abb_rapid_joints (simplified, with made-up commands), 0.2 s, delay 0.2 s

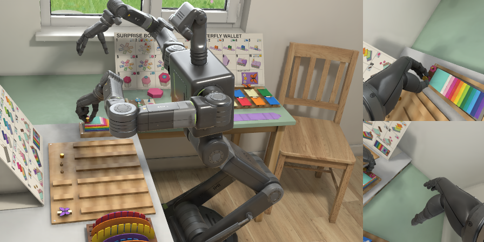R joints 100 99 -59 122 -88 84 -155, 368 -429 255, 0 0 -100, 100 0 0, 96, tips 15 -12 123, 21 106 124, 4 106 125, -13 107 122, -28 104 102. L joints 95 0 -92 98 52 -74 69, 434 -172 72, 1 1 -100, -82 57 0, 7, tips 16 -36 124, 24 -58 125, 6 -59 125, -10 -41 57, -21 -41 52. Torso joints 193. Base. Camera 711 1493 1060, -33 -80 -50, -94 33 10
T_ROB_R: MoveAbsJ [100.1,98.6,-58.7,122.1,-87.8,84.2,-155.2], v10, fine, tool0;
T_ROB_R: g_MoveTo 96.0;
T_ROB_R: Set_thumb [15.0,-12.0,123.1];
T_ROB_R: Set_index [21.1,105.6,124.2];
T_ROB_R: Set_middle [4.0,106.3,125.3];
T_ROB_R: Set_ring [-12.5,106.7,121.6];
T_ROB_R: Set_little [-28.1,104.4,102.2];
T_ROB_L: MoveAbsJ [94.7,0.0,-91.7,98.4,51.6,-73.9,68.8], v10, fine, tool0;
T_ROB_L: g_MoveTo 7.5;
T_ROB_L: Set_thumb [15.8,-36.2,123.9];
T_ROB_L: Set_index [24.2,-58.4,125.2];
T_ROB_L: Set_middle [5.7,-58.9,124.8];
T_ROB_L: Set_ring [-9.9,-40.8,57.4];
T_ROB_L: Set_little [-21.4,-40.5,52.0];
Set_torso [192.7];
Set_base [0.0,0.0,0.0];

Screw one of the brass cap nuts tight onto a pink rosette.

T_ROB_R: MoveAbsJ [100.1,98.7,-58.7,122.1,-87.7,84.2,-155.3], v10, fine, tool0;
T_ROB_L: MoveAbsJ [93.7,5.7,-89.8,94.0,70.5,-55.3,24.3], v150, fine, tool0;
T_ROB_L: g_MoveTo 0.0;
T_ROB_L: Set_thumb [15.7,-45.3,121.0];
T_ROB_L: Set_index [22.6,-52.1,123.3];
T_ROB_L: Set_middle [5.7,-54.0,122.9];
T_ROB_L: Set_ring [-10.3,-42.2,56.1];
T_ROB_L: Set_little [-21.4,-41.5,51.1];
Set_base [-0.1,0.1,0.0];
